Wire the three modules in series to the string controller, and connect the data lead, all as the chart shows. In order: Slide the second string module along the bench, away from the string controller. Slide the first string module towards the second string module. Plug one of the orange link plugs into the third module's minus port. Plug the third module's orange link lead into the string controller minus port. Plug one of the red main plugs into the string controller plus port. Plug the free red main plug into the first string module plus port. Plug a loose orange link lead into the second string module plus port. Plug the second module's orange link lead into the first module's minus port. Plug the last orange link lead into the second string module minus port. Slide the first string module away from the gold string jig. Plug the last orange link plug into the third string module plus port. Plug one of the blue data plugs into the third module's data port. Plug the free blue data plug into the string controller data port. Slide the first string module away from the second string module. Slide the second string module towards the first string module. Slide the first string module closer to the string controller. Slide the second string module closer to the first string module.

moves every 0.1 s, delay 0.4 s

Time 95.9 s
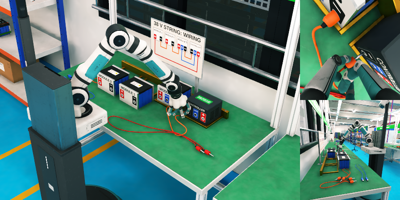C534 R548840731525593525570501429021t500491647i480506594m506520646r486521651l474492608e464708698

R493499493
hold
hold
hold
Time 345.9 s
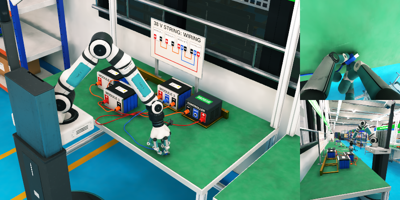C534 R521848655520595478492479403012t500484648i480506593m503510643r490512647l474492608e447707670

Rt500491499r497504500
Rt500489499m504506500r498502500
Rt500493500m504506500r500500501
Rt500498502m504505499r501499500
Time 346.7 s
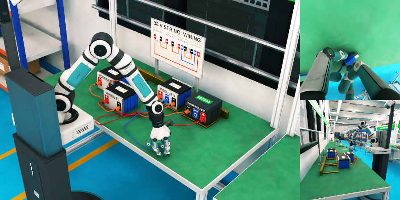C534 R521849655520595477492478403026t500476645i480506593m506517642r487517647l474492608e448707670

hold
Rt500501500r501499499
Rt500505496r502498499
Rt500504496
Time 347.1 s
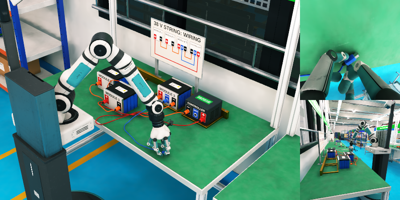C534 R521849655520595477492479403025t500482646i480506593m509521641r488515647l474492608e447707670

Rt500502497r503497499
Rt500502497r504495499
Rt500503496r505493498
Rt500505496r505493497
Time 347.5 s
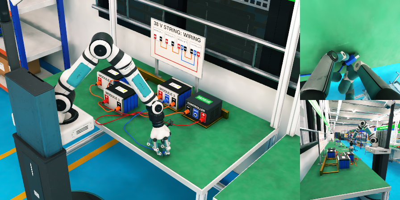C534 R521849655520595477492479403024t500483646i480506593m509522641r489515647l474492608e448707670

Rt500506495
Rt500508495r502494496
hold
hold
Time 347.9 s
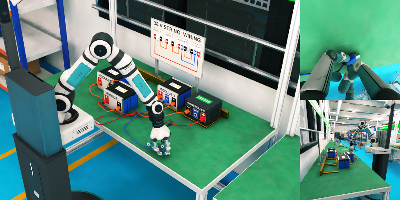C534 R521849655519595477492478403020t500485642i480506593m509522641r491513647l474492608e448707670

R498500499505500499500
R498502499509500499500
R498502499510500498500
R498503499510499498500t500498503r497498500
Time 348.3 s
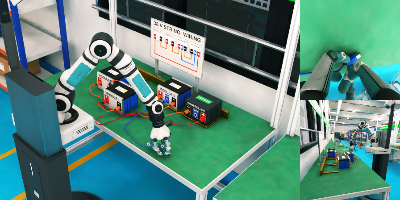C534 R521849655520595477492478403019t500487640i480506593m509522641r492514647l474492608e448707670

Rr496497500
R499502500502500500500t500500501r493496500
Rt500503497r492495500
Rt500502497r490495501
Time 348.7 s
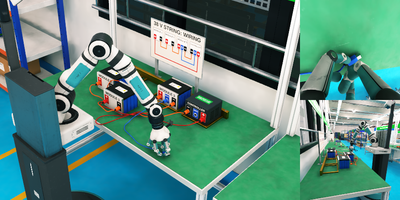C534 R520849655521597485492487401018t500489640i480506593m509522641r492514647l474492608e447707667

Rt500501497
Rt500503496r491496502
Rt500505495r493497502
R499499500500500500500t500508495r494498502
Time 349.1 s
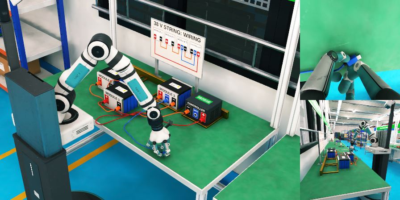C534 R521849655522597492492494401020t500486642i480506593m509522641r491513646l474492608e446707666

R499500500t500510495r496500502
Rt500513492r499501501
Rt500513491r503502500
Rt500512492m500498500
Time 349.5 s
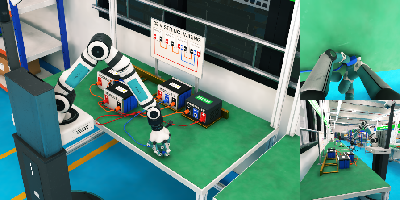C534 R521849655522597492492494401020t500486639i480506593m509522641r489512646l474492608e446706666

Rt500509493m500497500
R499503499t500505496m500496499
R499506499t500500499m500495499
R499507500t500495503m499495498
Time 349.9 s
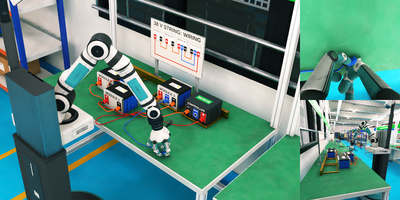C534 R521849655522597492492494401020t500490638i480506593m509523642r487514648l474492608e446706666

Rt500491505
R500506501501500500500t500492503m498500498
Rt500496500m499503500
Rt500501497m500504501
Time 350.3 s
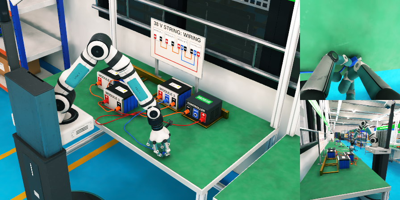C534 R520849655522597492492494401018t500493637i480506593m510521642r490518648l474492608e446706666

Rt500506495
Rt500511493
R500500500500500500500t500514494
Rt500514496
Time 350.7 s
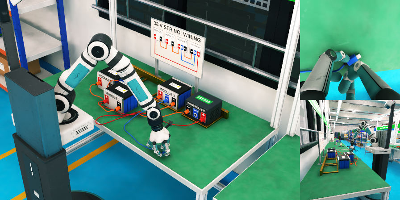C534 R520850654522597492492494401019t500484640i480506593m508519640r493514646l474492608e447707666

Rt500510500
Rt500506502r499497500
Rt500502501
Rt500498499m501500500
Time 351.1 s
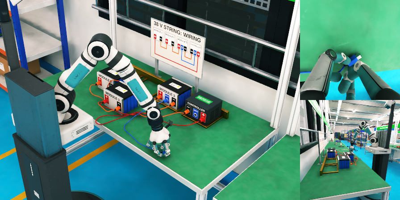C534 R521849655522597492492494401018t500490637i480506593m509521641r493515647l474492608e446707666

R498504499t500489502m501499500
R497506500t500489502
R498506501t500489501
Rt500496500r498498500
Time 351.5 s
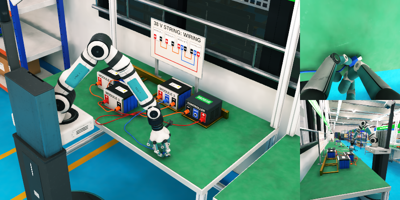C534 R521849655523597492492494401018t500494641i480506593m509522642r492519648l474492608e446706666

Rt500502501r498498501
Rt500505501
R500499500500500500500t500506499r497499501
Rt500507496
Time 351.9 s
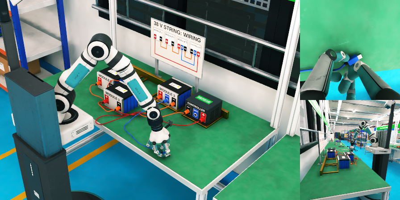C534 R520850654522597492492494401022t500482642i480506593m510521642r495515646l474492608e446707666

Rt500507495
R499501500t500507495
Rt500507495
Rt500507494r499498500
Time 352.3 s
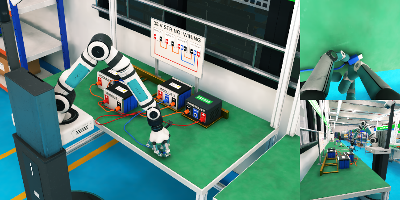C534 R520850654522597492492494401020t500484643i480506593m510521642r495513646l474492608e446707666

hold
R499502500r499496499
R499503501501500500500t500507494
Rt500506495m499501500r499496499
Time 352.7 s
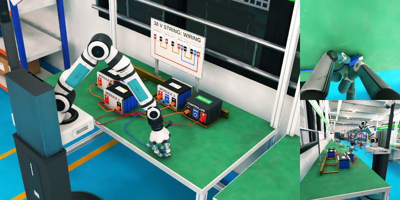C534 R521849655522597492492494401018t500488640i480506593m510521642r494515646l474492608e446707666

Rt500506495
Rt500506495m498501500
hold
Rt500497505m501499500
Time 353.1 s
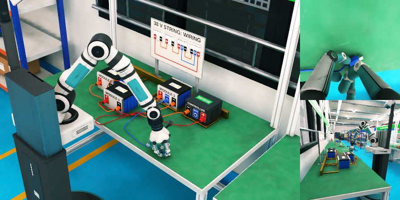C534 R520850655522597492492494401018t500489638i480506593m510521642r495516646l474492608e446707666

Rt500495508m501499500
Rt500494509m513508505
Rt500494507
Rm511508504
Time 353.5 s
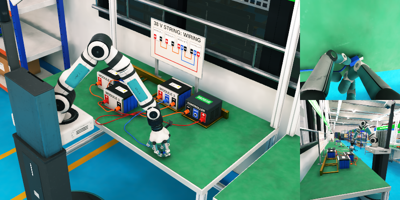C534 R520850655522597492491494401018t500490637i480506593m508522642r495516646l474492608e446707666

Rt500498501m506505501
Rt500498498
Rt500493500
Rt500491500
